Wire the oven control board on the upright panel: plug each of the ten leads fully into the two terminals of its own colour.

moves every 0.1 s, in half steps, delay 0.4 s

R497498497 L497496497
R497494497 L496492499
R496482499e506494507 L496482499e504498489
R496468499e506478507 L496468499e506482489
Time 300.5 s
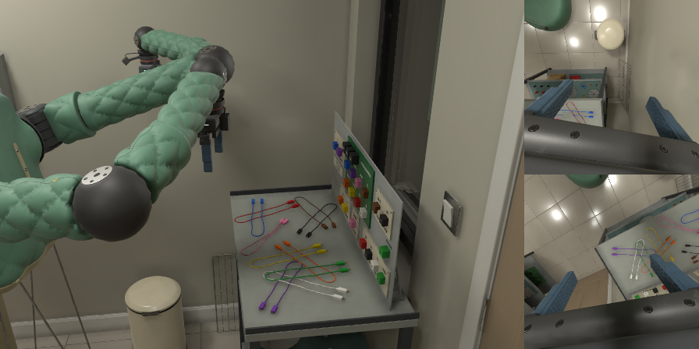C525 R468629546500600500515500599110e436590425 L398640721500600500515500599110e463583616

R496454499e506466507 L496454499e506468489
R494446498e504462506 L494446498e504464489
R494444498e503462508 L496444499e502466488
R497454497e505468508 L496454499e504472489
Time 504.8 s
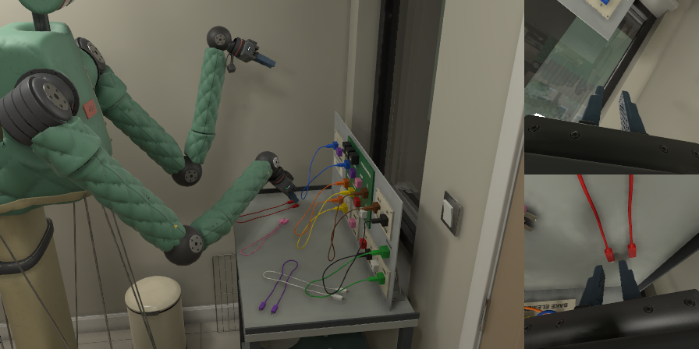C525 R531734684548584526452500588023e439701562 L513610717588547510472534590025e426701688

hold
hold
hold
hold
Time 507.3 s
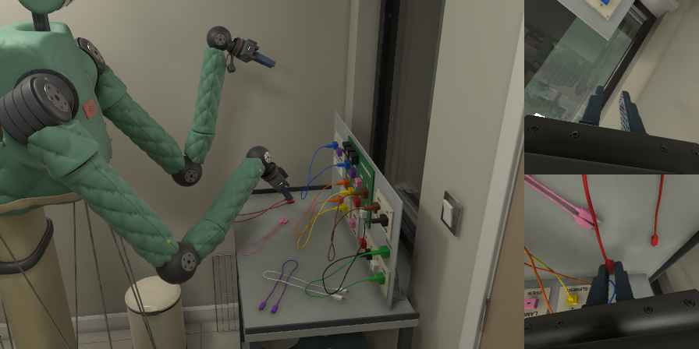C525 R525721662550584521461500592010e435706544 L513610717588547510472534590025e427701688

R530492384498514500500e496494435
R541492393500514500500e503490444
R551488396500514500500e508486449
R555490396500512498500e510484453
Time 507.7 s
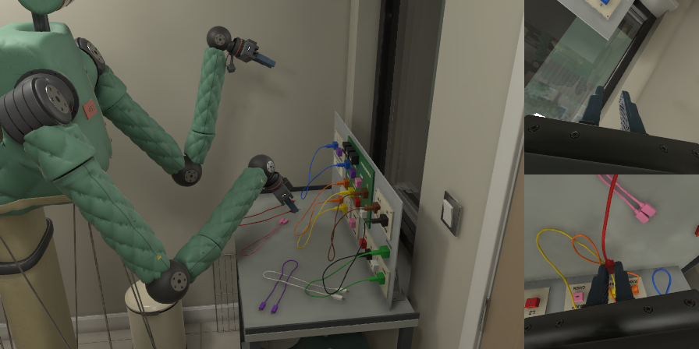C525 R528719637552584516471500596010e431707527 L512610717588547510472534590025e426701688

R555492394500512498500e510482453
R555496398500512500500
R567506423500510500500
R581520451500508500500
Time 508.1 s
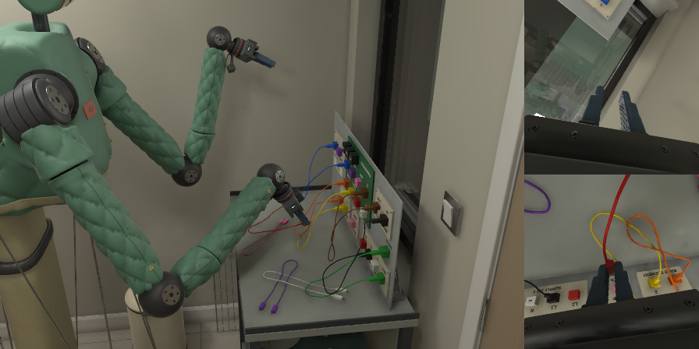C525 R537718613553584511481500598010e430706513 L513610717588547510472534590025e426701688

R580522479
R568518498
R546508506
R526500504
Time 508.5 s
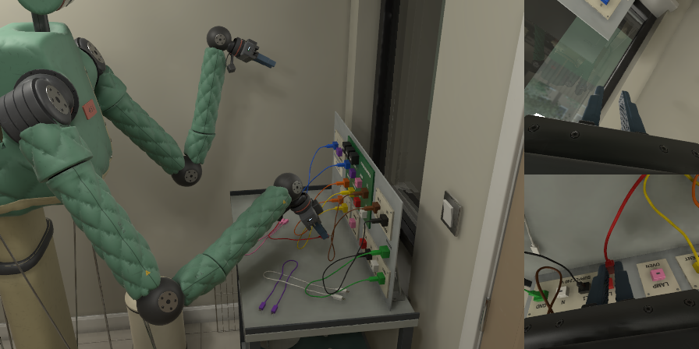C525 R550718593554584506489500599010e432702504 L512610717588547510472534590025e426701688

R510496501
hold
hold
hold
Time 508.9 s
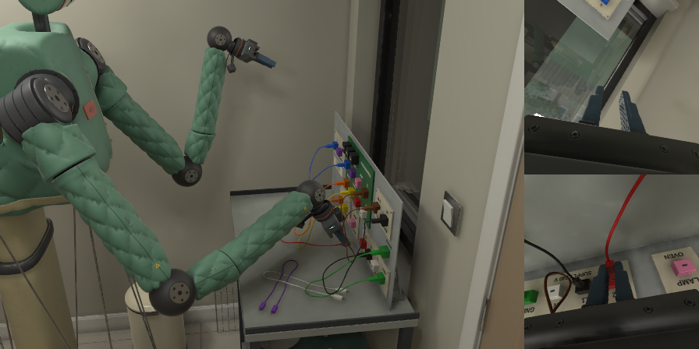C525 R565722590554584505491500600010e439699508 L513611717588547510472534590025e426701688

hold
hold
hold
R498496500
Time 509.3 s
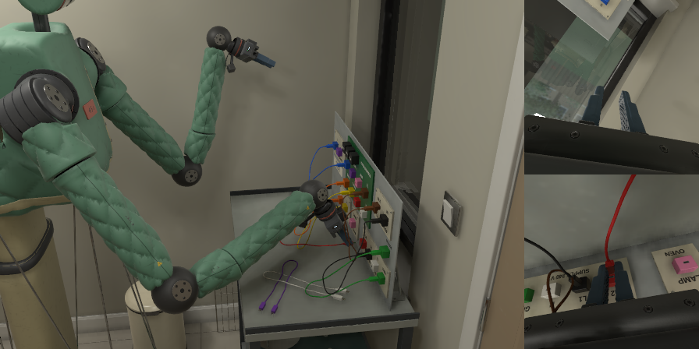C525 R567722590555584505491500600010e440699509 L512610717588547510472534590025e426701688

hold
hold
hold
R501496492
R503496486
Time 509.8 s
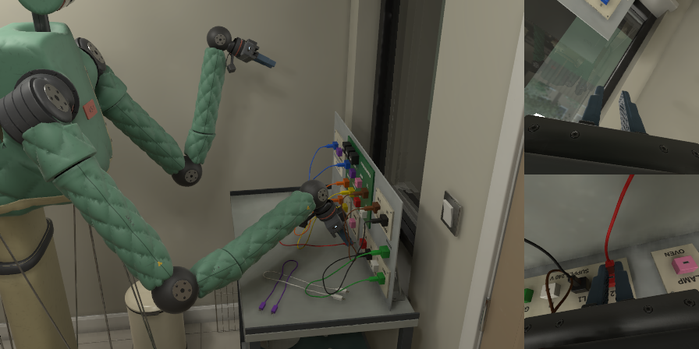C525 R567722591554584505491500600010e440699509 L513610717588547510472534590025e426701688

R503496490
R502496496
R504496498
R508496499
R510498499500500498500
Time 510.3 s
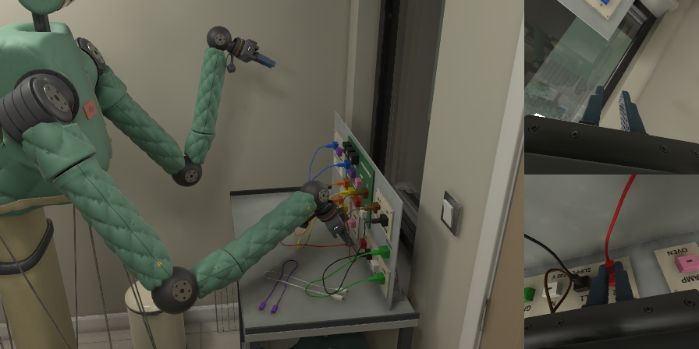C525 R567722589554584505491500600010e440699508 L513610717588547510472534590025e426701688

R510500499
R510500499500500498500e515490507
R510496499500500498500
R514496499500500496500
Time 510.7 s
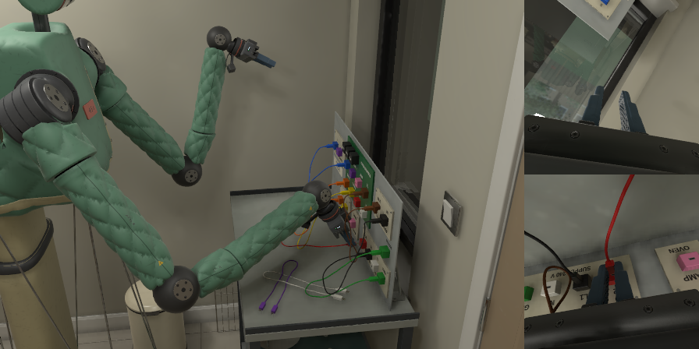C525 R569722589554584505491500600010e441698509 L513610717588547510472534590025e426701688

R520496500
R524496500
R528496500
hold
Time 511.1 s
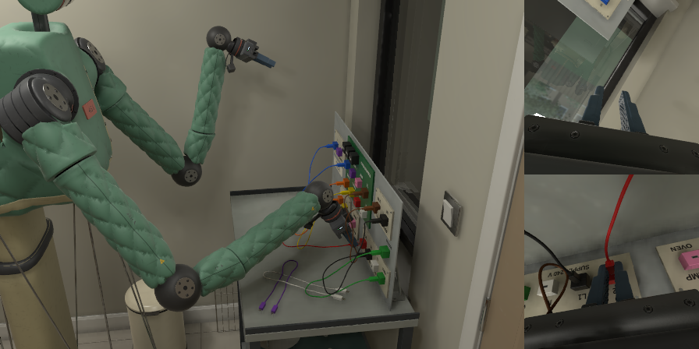C525 R571722589555583505491500600010e442697509 L512610717588547510472534590025e426701688

hold
R510496499501500494500
R502496498500500496500
R496496498
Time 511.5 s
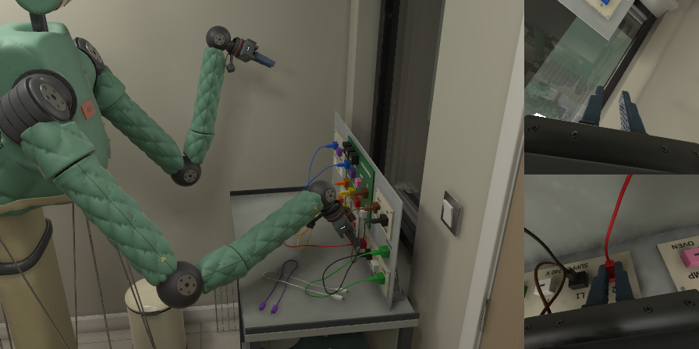C525 R573722589554584505491500600010e444696511 L512610717588547510472534590025e426701688

R494496497500500498500
hold
R494496499
hold
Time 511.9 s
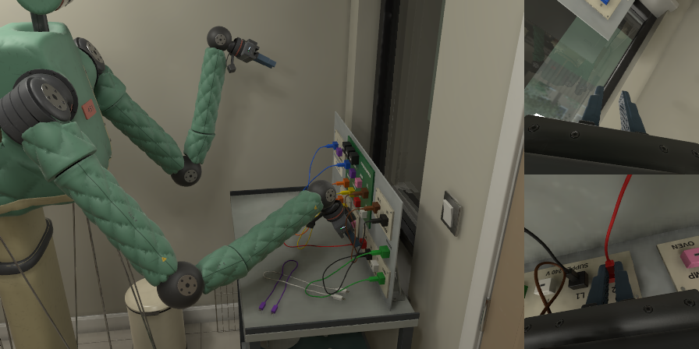C525 R573722589554584505491500600010e444696511 L513610717588547510472534590025e426701688

hold
R496496498
hold
hold
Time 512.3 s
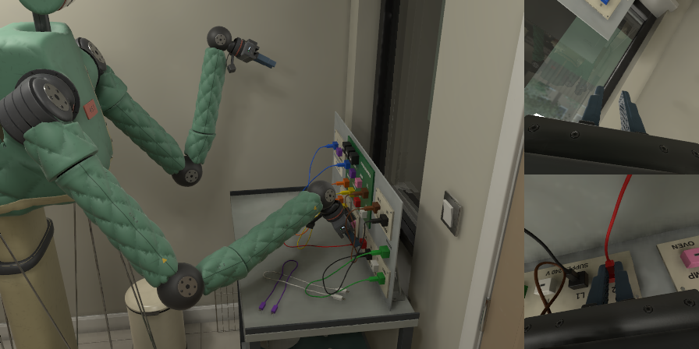C525 R572722590555583505491501600010e443697510 L513610717588547510472534590025e426701688

hold
R496496498500500500513
hold
hold
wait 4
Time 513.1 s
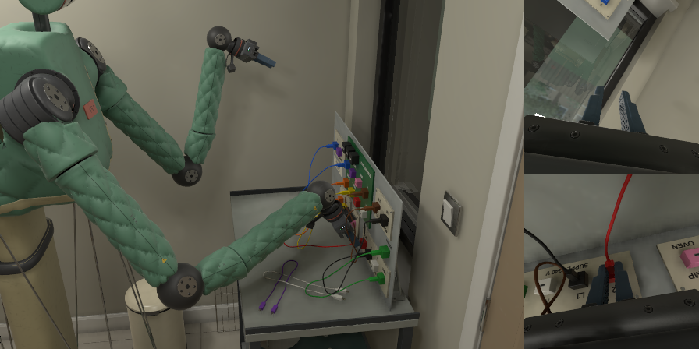C525 R572722589555583505491500600012e443697510 L513610717588547510472534590025e426701688

R488492499
R474486498
R452480496
R430470500500496500500
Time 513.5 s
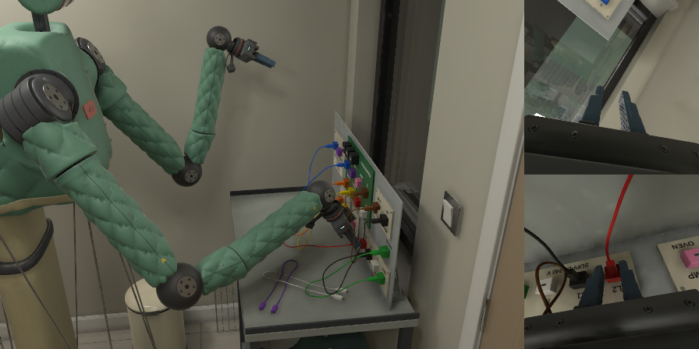C525 R572722589555583505491501600023e443697510 L513610717588547510472534590025e426701688

R412468522500488500500
R397470549500480500500
R399480576500472500500e482512498
R407492598500464502500e493508511
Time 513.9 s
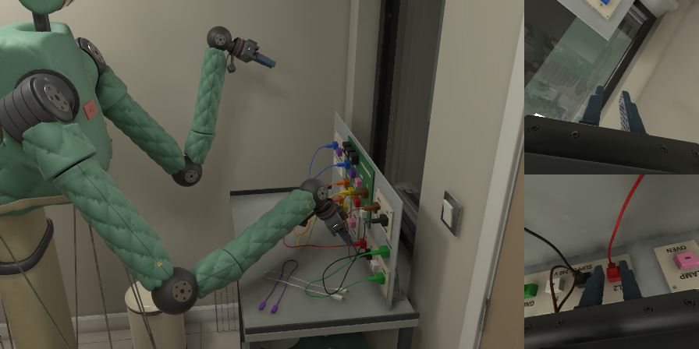C525 R565719589555583505491501600023e440698508 L513610717588547510472534590025e426701688

R416500607500460502500e500506522
R416500611500460500500e504506528
R426500616500458500500
R443500620502456502500
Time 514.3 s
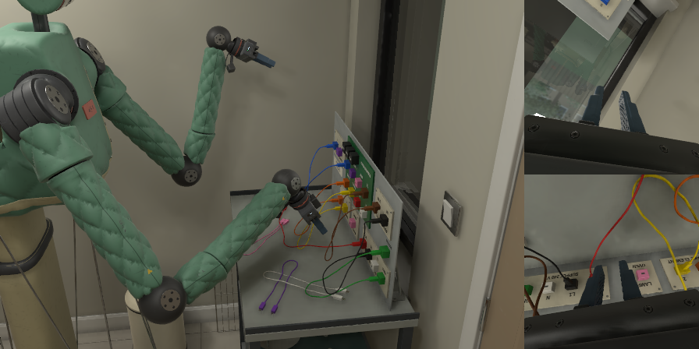C525 R544714601554583514474501597023e433702504 L512610717588547510472534590025e426701688

R461500627502454502500
R471498630500452500500
R470498634500452500500
R467500632500452500500
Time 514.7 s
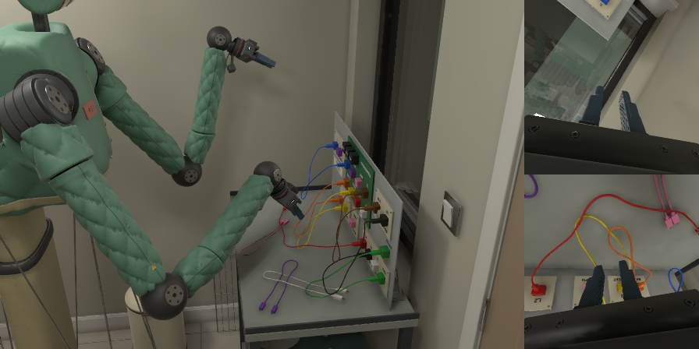C525 R528715626547584529446501584023e433703509 L513610717588547510472534590025e426701688

R465508623502454500500
R468520620502456500500
R489540585500468500500
R512554549500482500500
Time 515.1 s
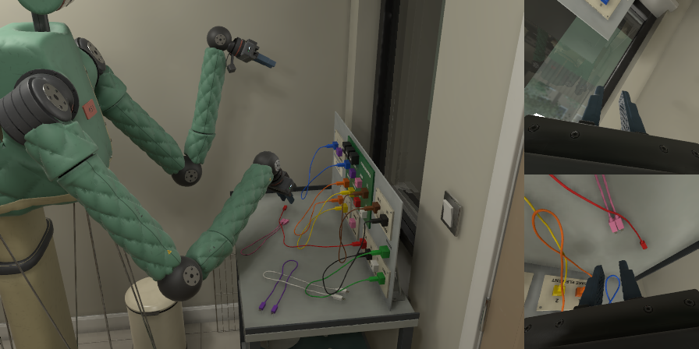C525 R522716655533584543421501561023e441701523 L513610717588547510472534590025e426701688

R519552518502492500500
R512534503502498500500
R502516498
hold
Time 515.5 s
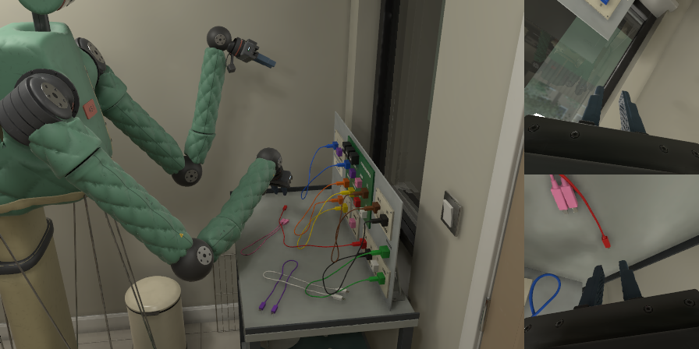C525 R518723677520584550407501536023e448697538 L513610717588547510472534590025e427701688

R498498498
hold
hold
hold
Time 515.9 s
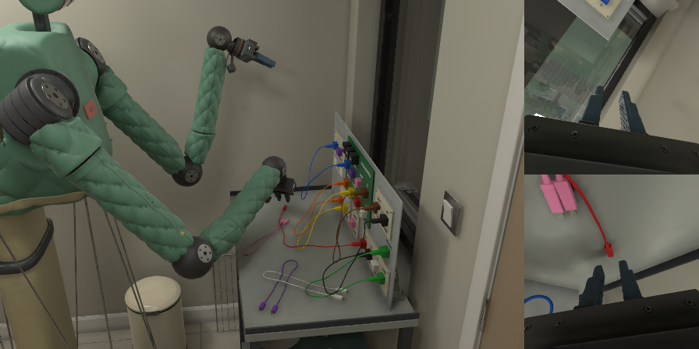C525 R520730679519584551406500534023e448697541 L513610717588547510472534590025e427701688

R498496496
R500494496
hold
R498496498
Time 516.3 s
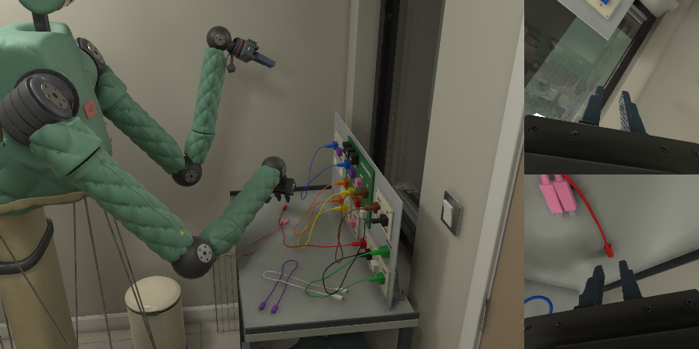C525 R520730679519584551406500535023e448697541 L513610717588547510472534590025e427701688

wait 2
R498502500
R500508502500498500500
R501516506
R501524508500496500500
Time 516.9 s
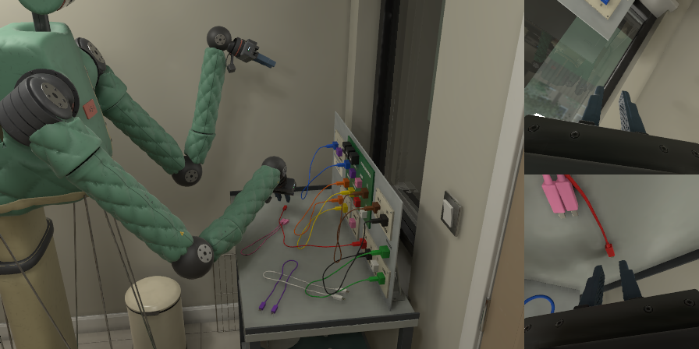C525 R520730678519584551406500535023e448697541 L513610717588547510472534590025e427701688

R501530508
R502530504
R498522500
R496512498
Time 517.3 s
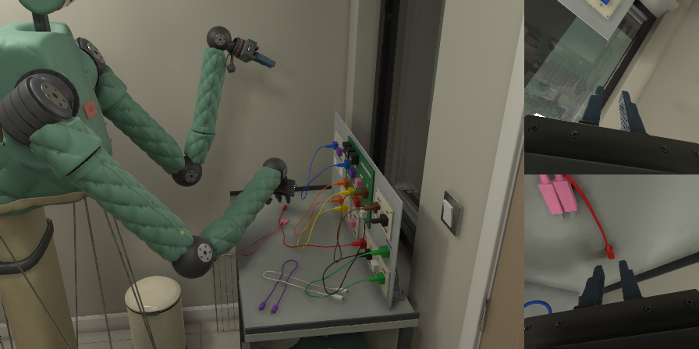C525 R521732679519584551406500534023e448697542 L513610717588547510472534590025e427701688

hold
hold
hold
R498496500500500500477
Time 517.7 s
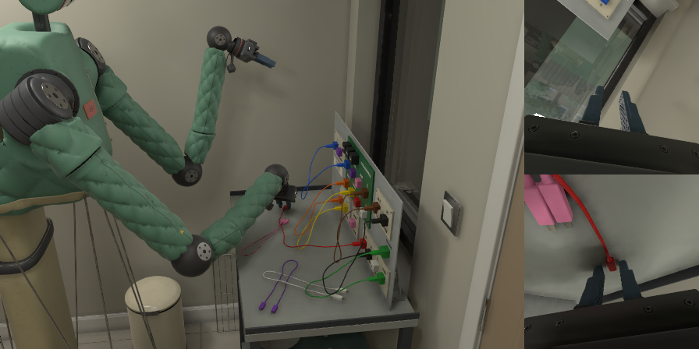C525 R521739681518584551405500532023e447698544 L513610717588547510472534590025e427701688

hold
hold
hold
hold
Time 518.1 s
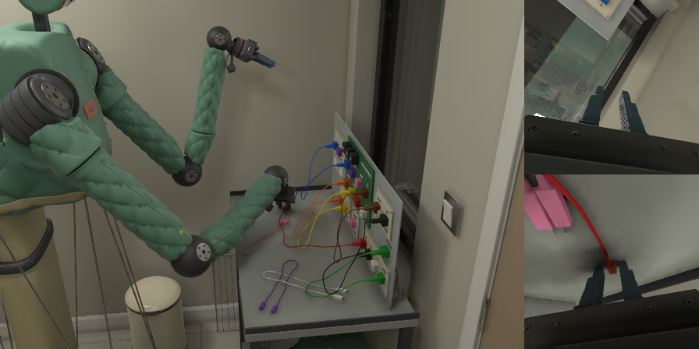C525 R521740681518584551405500533023e446698544 L513610717588547510472534590025e427701688

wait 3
R496486498
R490472497
R476450496
R464430493
